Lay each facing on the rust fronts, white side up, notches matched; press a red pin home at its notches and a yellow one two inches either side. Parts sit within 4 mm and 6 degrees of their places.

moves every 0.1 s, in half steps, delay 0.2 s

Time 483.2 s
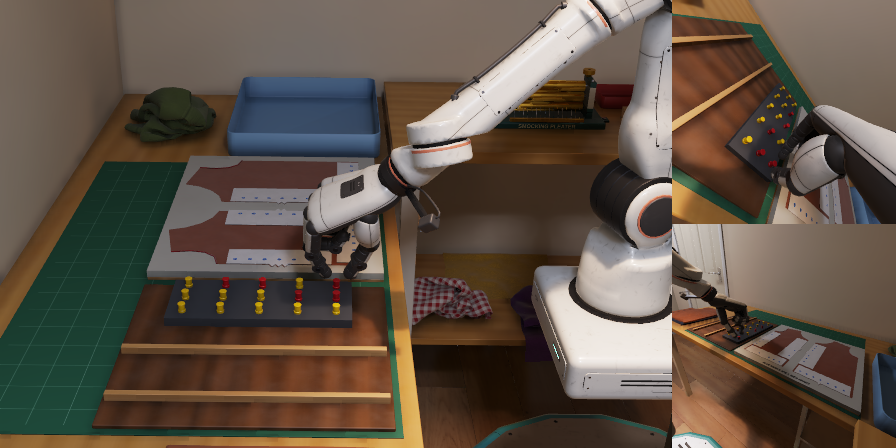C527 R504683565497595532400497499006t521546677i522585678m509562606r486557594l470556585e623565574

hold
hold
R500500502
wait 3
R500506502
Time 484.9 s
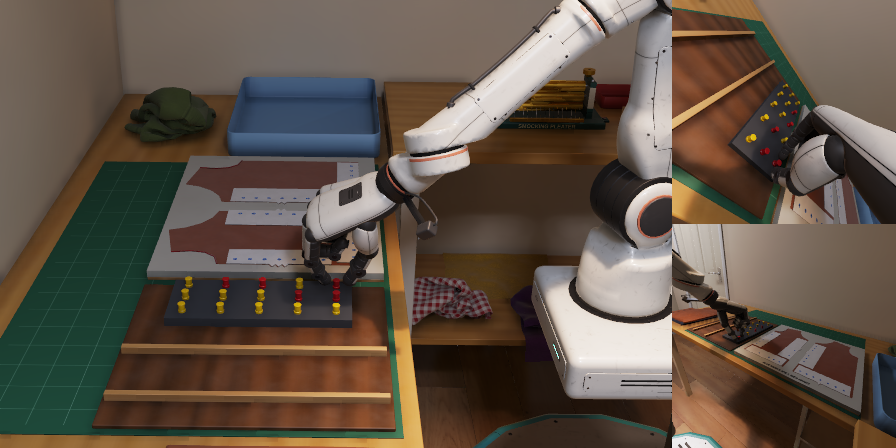C527 R504686566498595531400498499006t521546677i522585678m509562606r486557594l470556585e621565573

Rt500506500i501495500
Rt501505498i501495498m500500499r500500499l500500499
Rt501512496i502488496m500500496r500500496l501500497
Rt502519493i503482493m500499495l501501496
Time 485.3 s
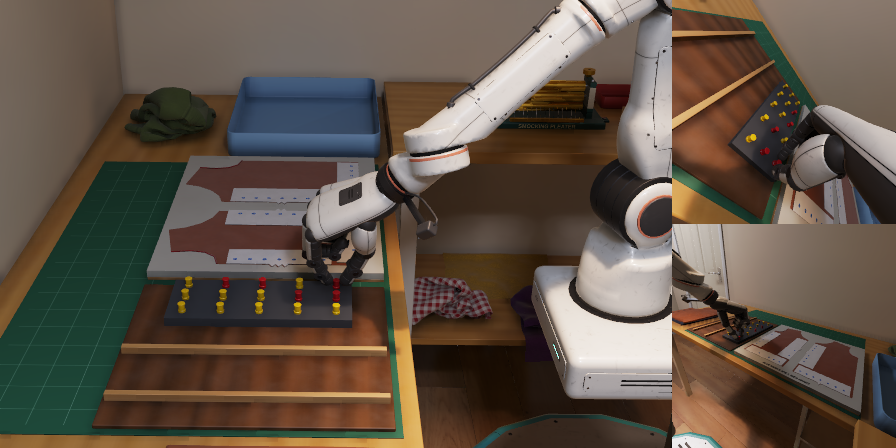C527 R504686566498595531400498499000t521552678i523582679m509561606r486557594l470556585e621565573

Rt502520493i503481493m500500495r500500496l501501496
R500496502t502520493i503480493m500500495r500500496l501501496
R500484502m500500495r500500496
R502466504m500500496r500501496l500501497
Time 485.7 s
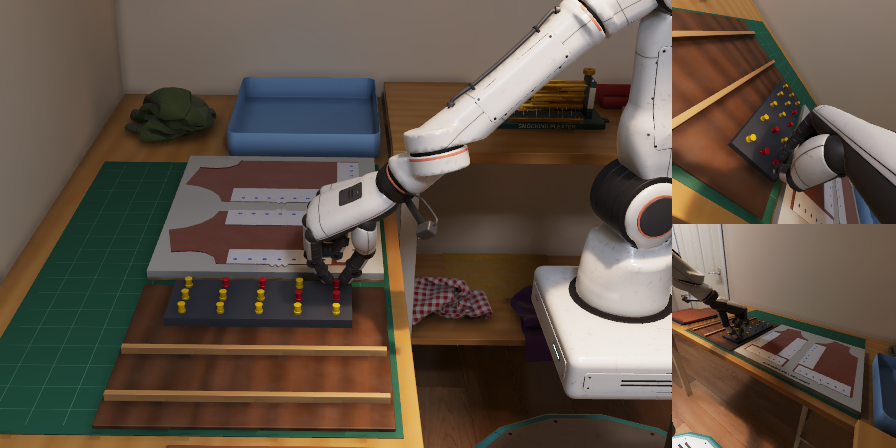C527 R504686566498595531400498499000t522553676i523581678m509561600r486557589l470557581e621565573

R504452519m500500496r500501496l500501497
R503446539m500500496r500501496l500501497
R504454569
R506468595m500500496r499501497l500501497
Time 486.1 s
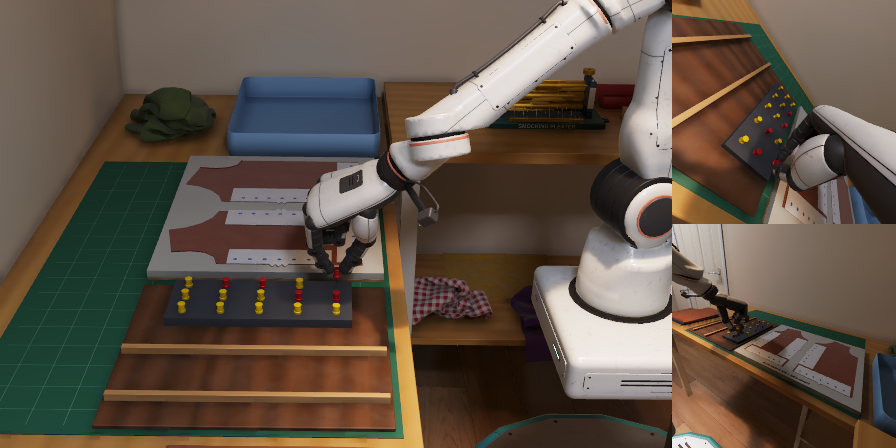C527 R504679568497595531400498499000t521553677i523580678m509562595r486558584l470558576e628565575

R509482606
R509490608m500501497r499502498l500501498
R509494608
R509498610m500502498r500502499
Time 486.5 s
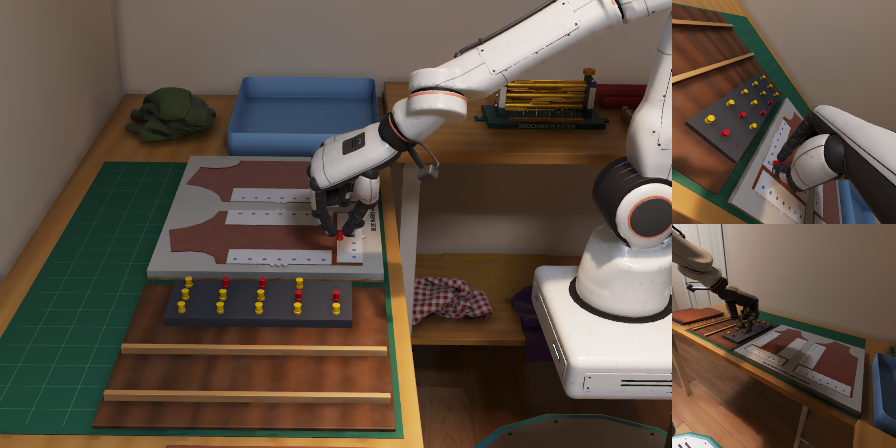C527 R506673588498595530400498499000t521553677i523580678m510562591r486559581l469559573e634566573

R507498608
R507500606
R507500604
R507498604
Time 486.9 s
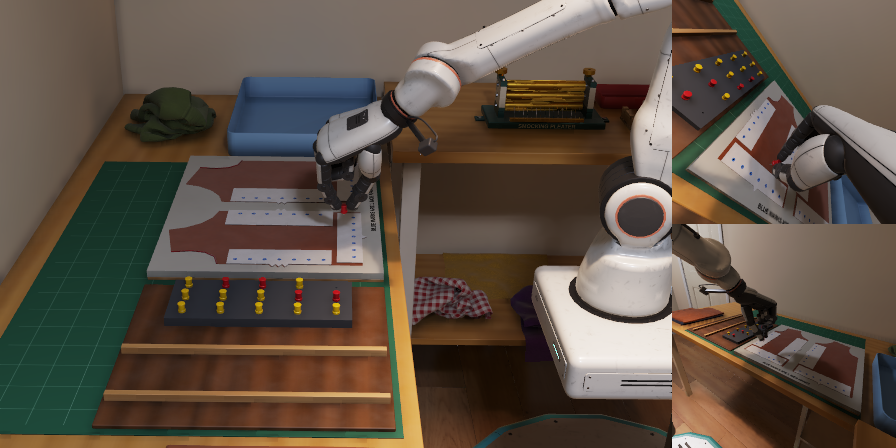C527 R507672612498595530400498499000t521553677i523580678m510564589r486560580l469559573e631566571

R509500604
R509500608
R507502608
R507502608
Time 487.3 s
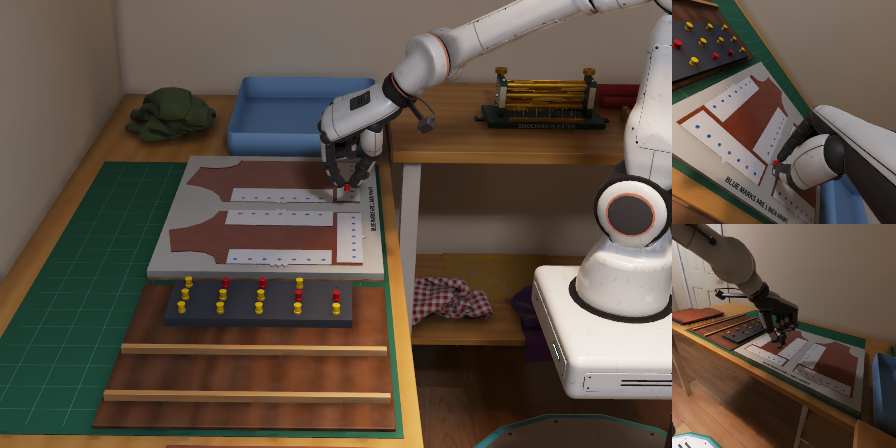C527 R509672634498595530400498499000t521553677i523580678m510564589r486561580l469559573e622565573

R509506606
R509510606
R507518592502500502500
R505526573
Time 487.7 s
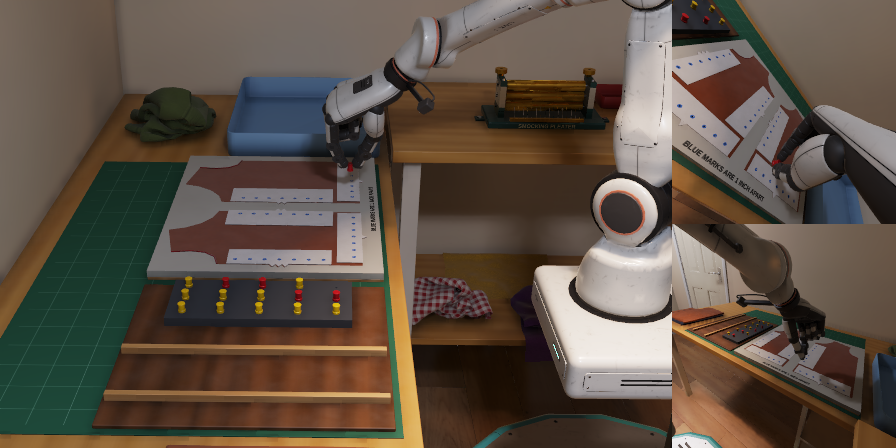C527 R511673658498595530400498499000t521553677i523580678m510564589r486561580l469559573e613566583

R503532543
R500532514
R500520498
R500508496
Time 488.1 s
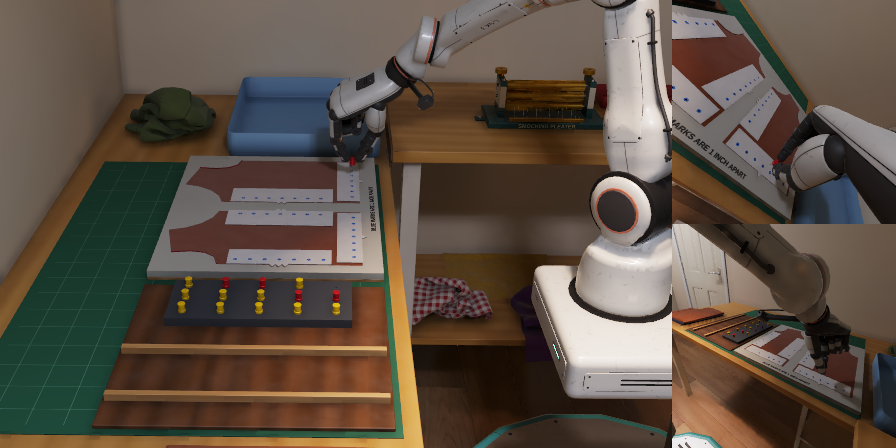C527 R512679672497596529400497499000t521553677i523580678m510564589r486561580l469559573e607568591

hold
hold
hold
hold
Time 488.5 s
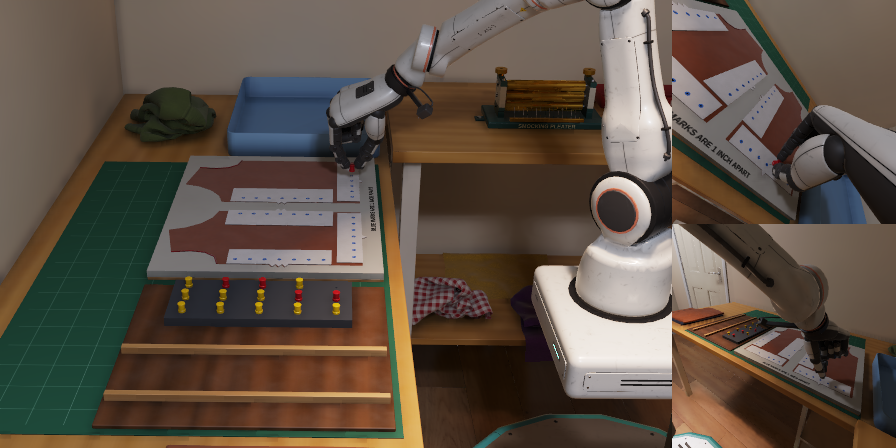C527 R512681671497595530400497499000t521553677i523580678m510564589r486561580l469559573e607568591

R500498498
R500498496
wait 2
R502498500
hold
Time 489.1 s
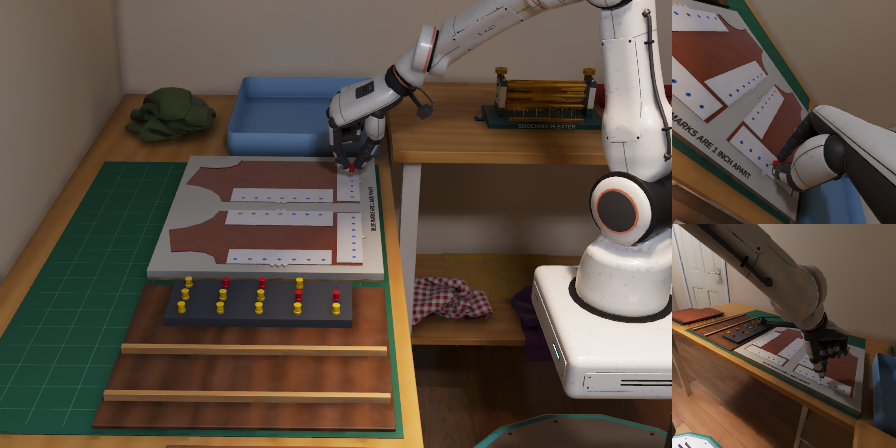C527 R512681671497595530400497499000t521553677i523580678m510564589r486561580l469559573e607568590

R500502500
R500506502500500498500
R500506502
R500504500
R502504498
R502504498
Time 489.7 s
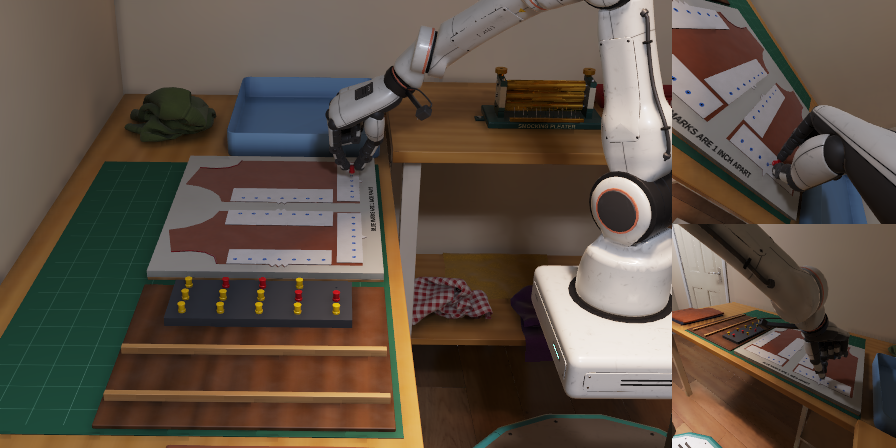C527 R511682672498595530400498499000t521553677i523580678m510564589r486561580l469559573e606569591

hold
R500502500
R500502500
R502504500
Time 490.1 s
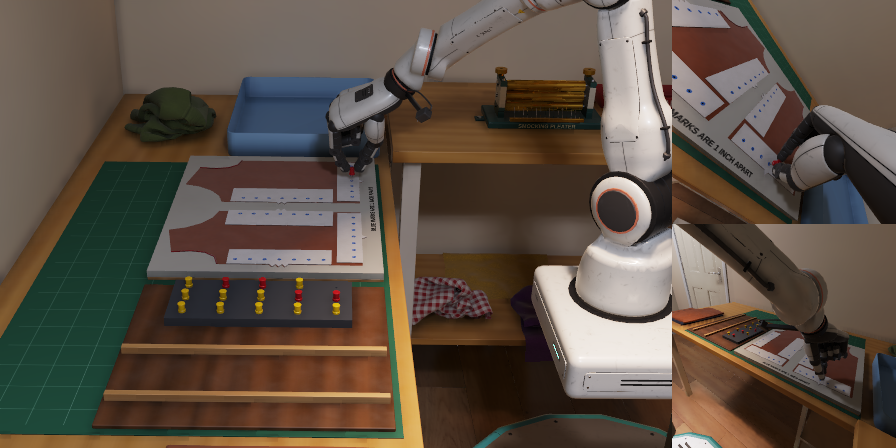C527 R512683671498595531400498499000t521553677i523580678m510564589r486561580l469559573e606569592

R502504498
R502504498
R500506498
R500508500
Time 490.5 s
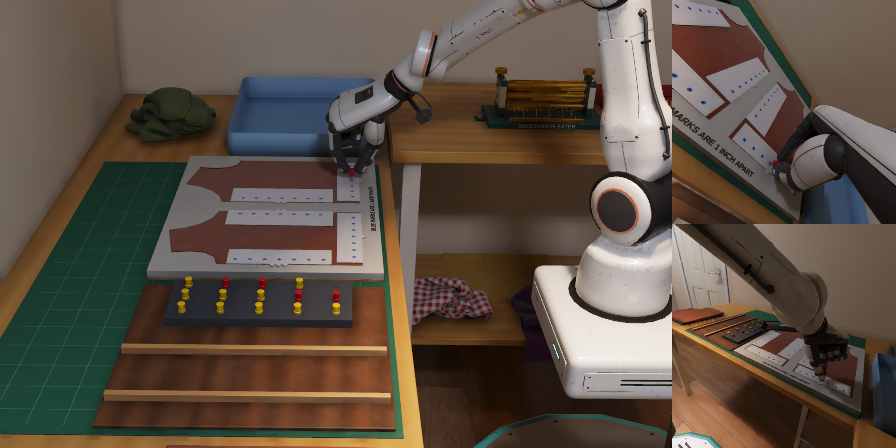C527 R512684671498595530400498499000t521553677i523580678m510564589r486561580l469559573e606569592

hold
hold
hold
Rt502512496i502488496
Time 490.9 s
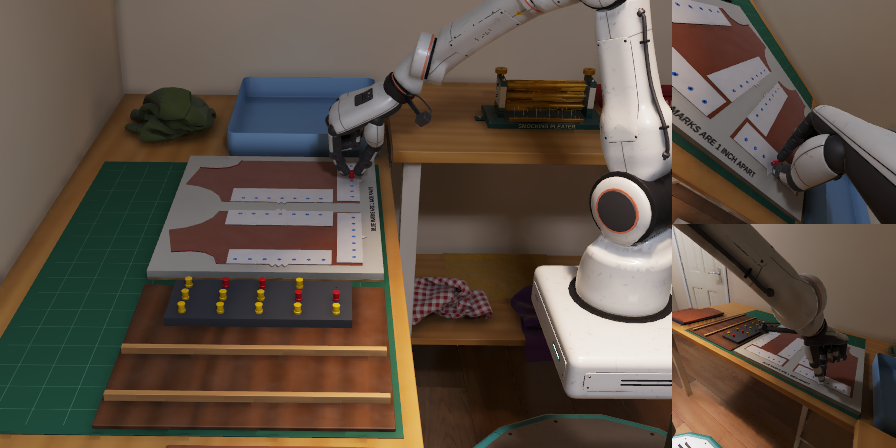C527 R512685672498595530400498499000t521553677i523580678m510564589r486561580l469559573e605569592

Rt500502499i500498499
Rt500499500i500501500
Rt500499500i500502500
Rt500498500i500502500
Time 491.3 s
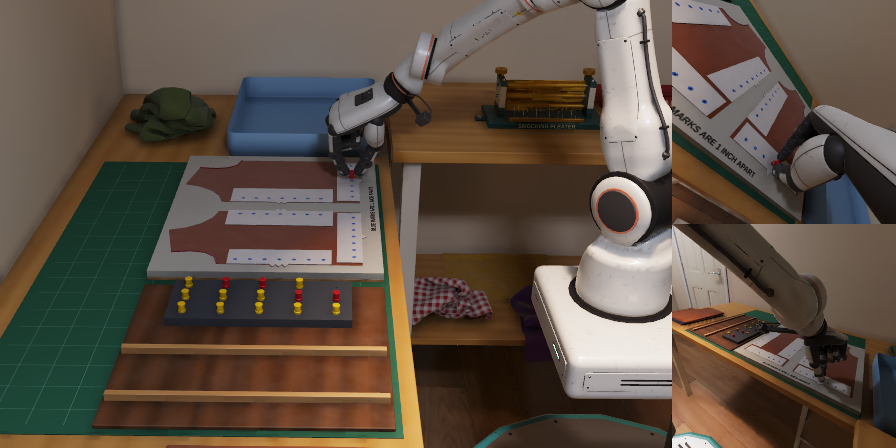C527 R512685671498595530400498499000t521551677i523582678m510564589r486561580l469559573e605569592

Rt500498500i499502500
Rt500495500i499504500m500498504r500499502l501498503
Rt500497500m500499506r500495505l501497504
Ri500502500m499498511r500498508l501496506
Rm499499509r500499506l500498507
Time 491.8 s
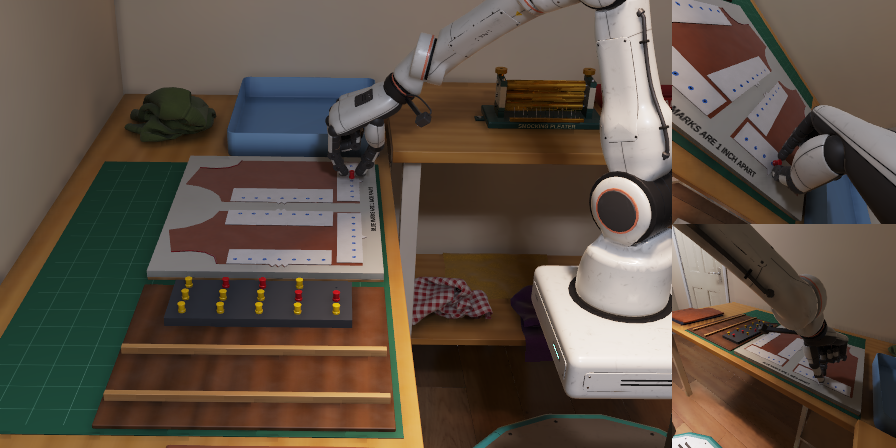C527 R512686672498595530400498499005t521548677i522585678m510563591r486560581l469558574e605569592

R500494500496500500500m499501506r500500504
R500486502486500496500m500500503r500500503l500501504
R503478504479500493500m500500503r500500503l501500503
R511476509473502491500m500500503r500500503
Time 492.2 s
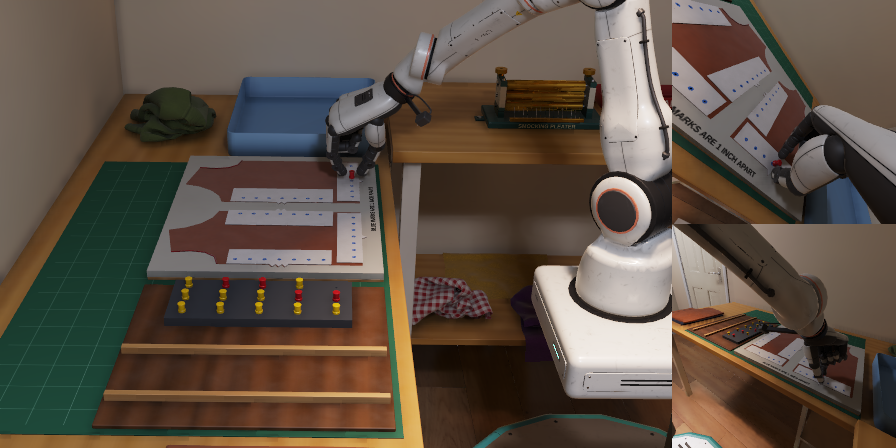C527 R511685671498596528400498499006t521547677i522587678m509562601r486557589l469555582e605569593

R517482510469502490500m500500503r500500503
R519490508471502490500
R517500506477502491500
R510510503487500494500
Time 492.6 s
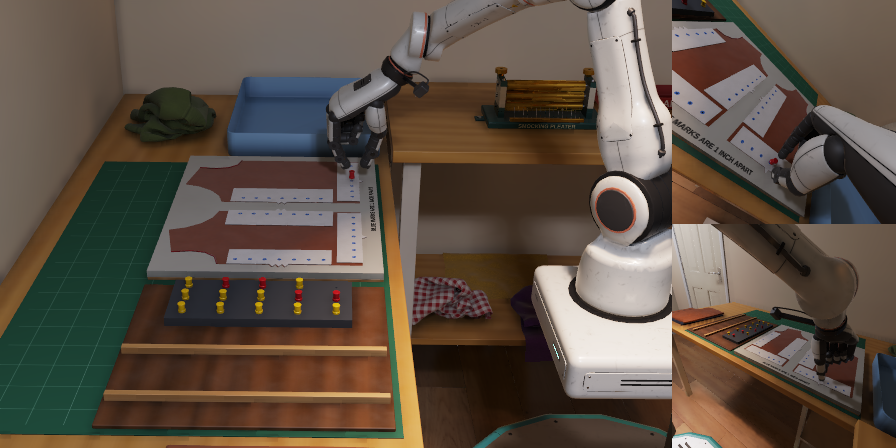C527 R514681672505600508400505500006t521547677i522586678m509562605r486557593l470555584e602572600

R502518500
R500522498500500500500
R502526496
R504522498i499503501
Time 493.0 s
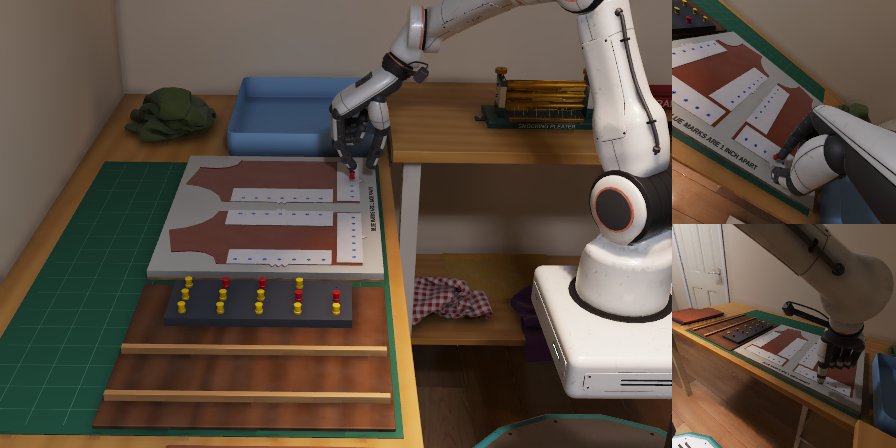C527 R516682673507600499400507500005t521547677i523584678m509562605r486557593l470555584e600573603

hold
Ri499505501
hold
R503512494
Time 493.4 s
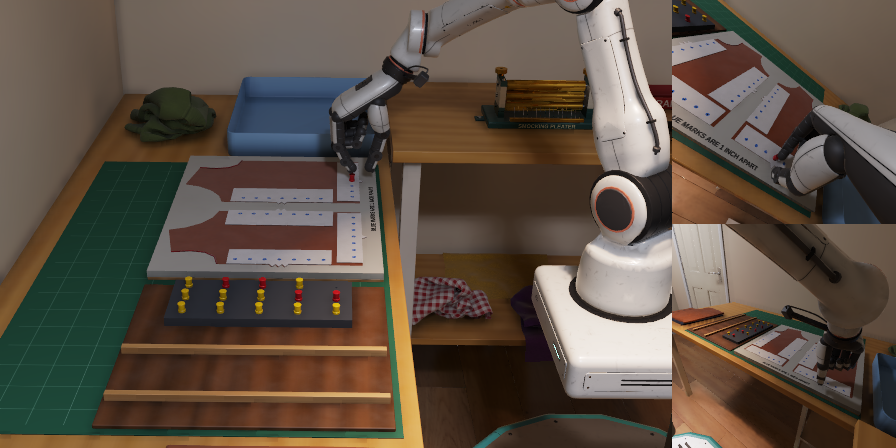C527 R515683673506600499400506500005t521547677i523584677m509562605r486557593l470555584e600573604

R500502486i498506502
R492490469502500498500
R481480443504500500500i499506502
R473472424508500501500i499500500
R467472409510500503500i500498499
